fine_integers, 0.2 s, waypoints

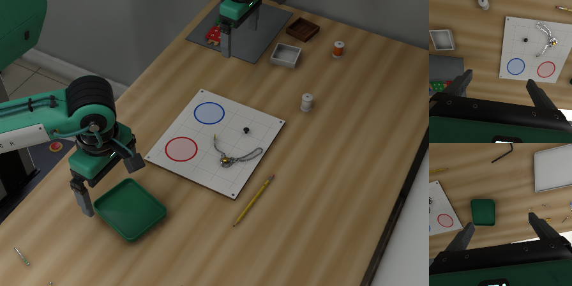R 666 -214 245, 0 0 -100, 0 -100 0, 110. L 620 310 210, 0 0 -100, 0 -100 0, 110. Camera 1172 -638 1090, -36 55 -75, 84 55 0
66578,-21411,24454,31410,3,-24,11000,62021,30973,20955,31411,11,-20,11000

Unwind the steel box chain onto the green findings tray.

66578,-21411,24454,31410,3,-24,11000,62021,30973,20955,31411,11,-20,7000
